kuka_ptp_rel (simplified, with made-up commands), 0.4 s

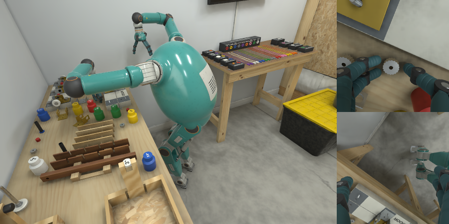R joints 132 85 -72 127 -57 97 75, 356 -200 1061, 0 0 -100, -100 1 0, 126, tips 0 -75 146, 12 74 147, -12 74 147. L joints 94 76 -63 115 -88 90 -143, 466 235 881, 1 1 -100, -91 40 -1, 35, tips 0 25 145, 12 -27 146, -12 -26 146. Torso joints 401. Base. Camera -387 948 1443, 36 -73 -57, -92 -40 -7

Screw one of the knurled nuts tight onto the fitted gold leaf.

L: PTP_REL {A1 -0.12, A2 -0.04, A3 -0.05, A4 -0.01, A5 -0.13, A6 -0.11, A7 -0.01}
L: GRIP(22.4)
L: SET_thumb({thumb_x 0.0, thumb_y -2.6, thumb_z -0.2})
L: SET_index({index_x 0.0, index_y 3.4, index_z -0.1})
L: SET_middle({middle_x 0.0, middle_y 4.4, middle_z 0.0})
